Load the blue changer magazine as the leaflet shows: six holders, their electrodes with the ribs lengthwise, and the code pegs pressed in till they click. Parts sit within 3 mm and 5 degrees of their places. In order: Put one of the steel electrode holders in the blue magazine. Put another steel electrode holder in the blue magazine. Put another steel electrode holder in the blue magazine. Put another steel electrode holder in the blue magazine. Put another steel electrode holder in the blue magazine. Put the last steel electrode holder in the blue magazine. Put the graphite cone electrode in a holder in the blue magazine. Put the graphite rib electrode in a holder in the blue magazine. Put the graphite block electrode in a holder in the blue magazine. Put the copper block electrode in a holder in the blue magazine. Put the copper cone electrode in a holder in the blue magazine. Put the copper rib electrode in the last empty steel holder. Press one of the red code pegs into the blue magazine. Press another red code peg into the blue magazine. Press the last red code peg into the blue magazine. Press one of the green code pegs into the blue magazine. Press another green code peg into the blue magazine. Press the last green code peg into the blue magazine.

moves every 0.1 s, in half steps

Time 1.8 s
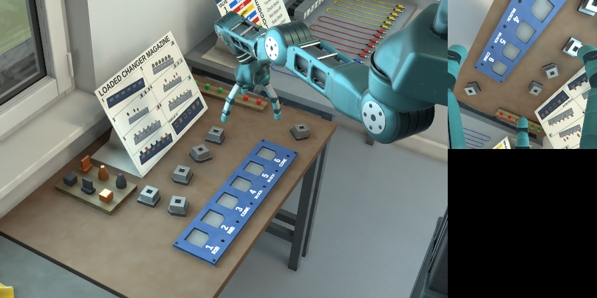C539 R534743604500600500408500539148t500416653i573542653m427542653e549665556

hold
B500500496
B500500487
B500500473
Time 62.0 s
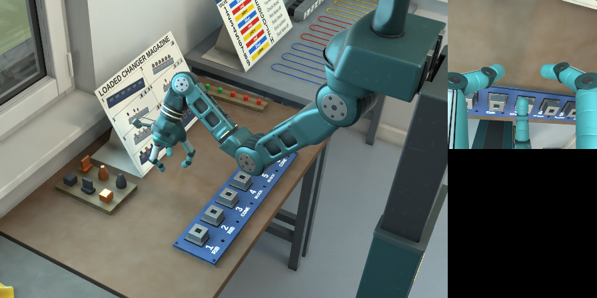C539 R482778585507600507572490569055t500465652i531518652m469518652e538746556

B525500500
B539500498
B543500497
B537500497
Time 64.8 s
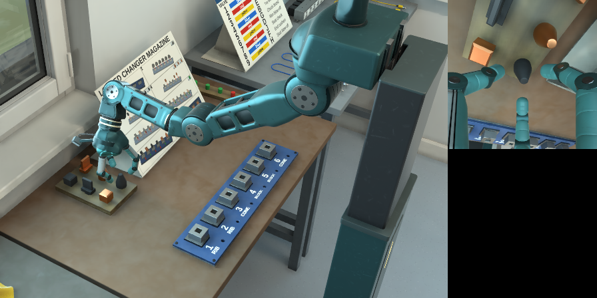C539 R443790586511599506549489586055t500465652i531518652m469518652e503731566

R507526504t500504500i496498500m504498500
R510538504
R505540503t500504500i496498500m503498500
R503540502i497498499m503498499
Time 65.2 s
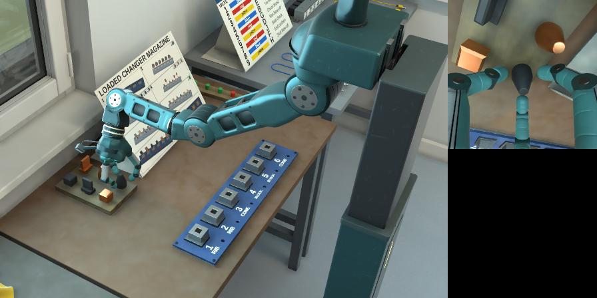C539 R444798587510599506549490587045t500470652i527516652m473516652e505732566

R502532501t500509497i488493496m512493496
R500518500t500501500i498499500m502499500
R500506500t500506499i492495498m508496498
Rt500496502i505503502m495503502
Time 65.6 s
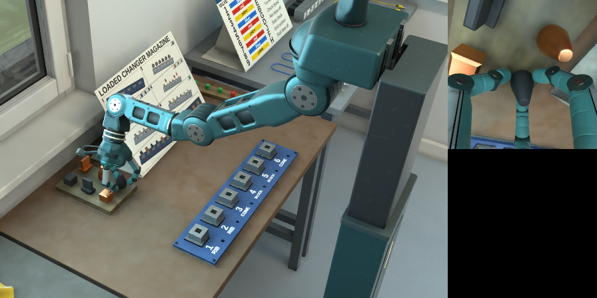C539 R445801587510599506549490587031t500475651i520512650m479512650e504731567

hold
Ri506504502m494503502
Rt500500501i501501501m499501501
Rt500507500i494497500m505497500
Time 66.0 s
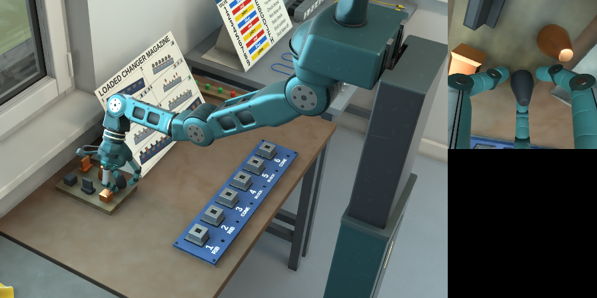C539 R445801587510599506549490587042t500471653i525515652m474515652e504731567

Rt500511500i490494500m510494500
Rt500504499i496498499m504498499
Rt500509496i489494495m511494495
Rt500515492i481489489m519489489
